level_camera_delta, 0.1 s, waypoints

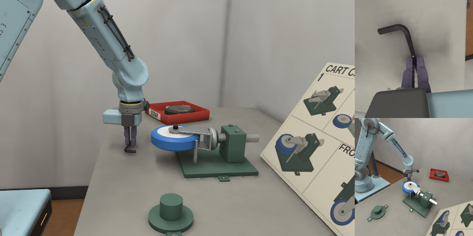R -123 289 763, 0 100 4, -99 0 11, 6. Base. Camera 305, 1 27 96, 100 -4 0

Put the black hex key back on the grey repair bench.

R500504499499499500494 B500500501
